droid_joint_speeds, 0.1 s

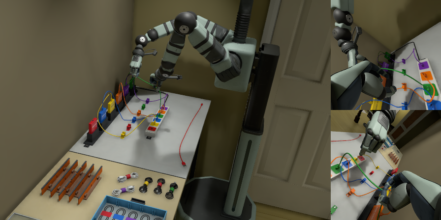R joints 115 -2 30 64 -14 -45 -67, 559 53 219, 0 -1 -100, -3 100 -1, 0, tips 15 33 91, 16 44 92, 6 38 53, -9 36 47. L joints 141 22 6 133 -21 16 -66, 428 109 203, 12 -12 -99, -63 75 -17, 14, tips 12 -21 104, 13 -58 105, 5 -36 62, -8 -33 56. Torso joints 770. Base. Camera -13 1707 945, 20 -86 -46, -96 -28 10

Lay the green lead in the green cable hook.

[0.00, 0.00, 0.00, 0.00, 0.00, 0.00, 0.00, 1.00, 0.000, 0.000, 0.000, 0.000, 0.000, 0.000, 0.000, 0.000, 0.000, 0.000, 0.000, 0.000, 0.10, -0.16, 0.10, -0.35, -0.02, -0.59, -0.36, 0.82, 0.000, 0.000, 0.000, 0.000, 0.000, 0.000, 0.000, 0.000, 0.000, 0.000, 0.000, 0.000, 0.000, 0.000, 0.000, 0.00]
